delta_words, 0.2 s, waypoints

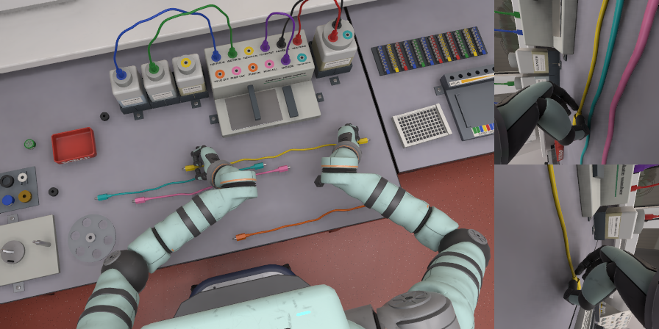R 282 1068 342, 61 79 9, -16 0 99, 5, tips 14 27 90, 15 52 91, 5 36 63. L -128 1068 277, -61 79 -10, 16 0 -99, 4, tips 15 -27 90, 15 -52 91, 5 -36 62. Base. Camera 1801, 0 97 26, 100 0 0

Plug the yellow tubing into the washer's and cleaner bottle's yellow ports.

R down 3 near 1 tipaway 0 open 1t500499500i500500500m500500499 L right 1 down 4 near 1 tipaway 0 open 1t500501500i500500500m500500500 B500501500
